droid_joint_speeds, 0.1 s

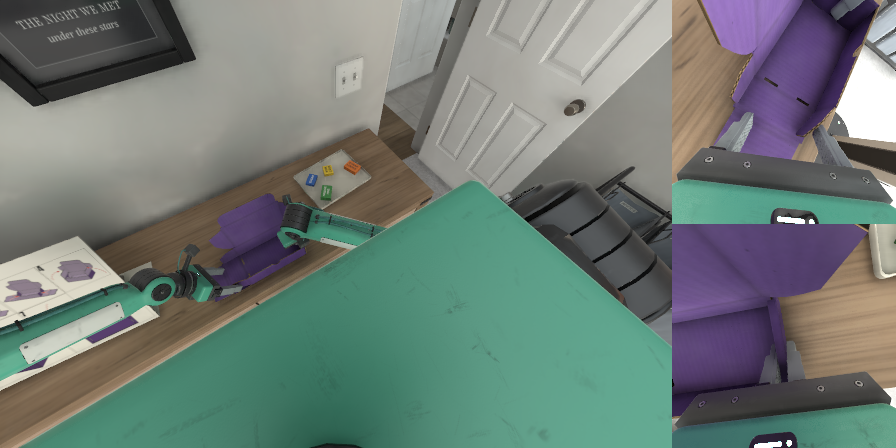R joints 12 21 -44 106 14 -89 45, 475 -116 25, 24 0 -97, 1 -100 0, 9. L joints 66 44 -114 101 81 -25 -14, 466 127 32, 3 -55 -83, -92 -33 18, 84. Torso joints 884. Base. Camera 108 -33 767, 41 -26 -87, -53 -85 0

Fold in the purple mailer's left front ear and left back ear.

[0.00, 0.00, 0.00, 0.00, 0.00, 0.00, 0.00, 1.00, 0.00, -0.08, 0.10, -0.22, 0.31, -0.08, -0.29, 0.00, 0.000, 0.000, 0.000, 0.00]
